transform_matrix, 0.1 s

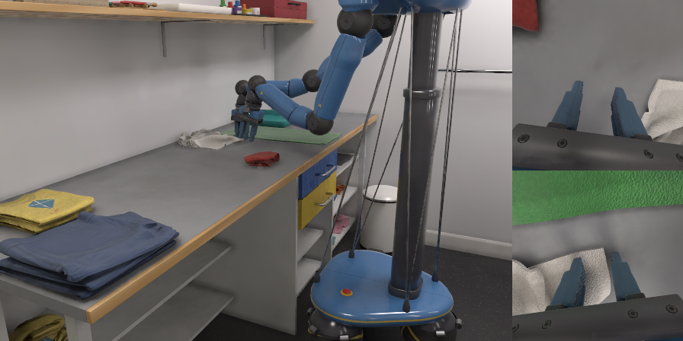R 679 -81 823, 7 0 -100, -100 0 -7, 36. L 543 118 870, 24 1 -97, 97 0 24, 39. Base. Camera -333 1706 1273, 45 -85 -29, -89 -46 -2
right matrix: 0.000 -0.998 0.067 0.679 -1.000 0.000 -0.002 -0.081 0.002 -0.067 -0.998 0.823; gripper: 0.036
left matrix: 0.001 0.971 0.241 0.543 1.000 -0.002 0.005 0.118 0.006 0.241 -0.970 0.870; gripper: 0.039
base: 0.000 0.000 0.000

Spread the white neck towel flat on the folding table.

right matrix: 0.000 -0.998 0.066 0.679 -1.000 -0.001 -0.002 -0.081 0.002 -0.066 -0.998 0.822
left matrix: 0.001 0.975 0.224 0.585 1.000 0.000 -0.003 0.113 -0.003 0.224 -0.975 0.868
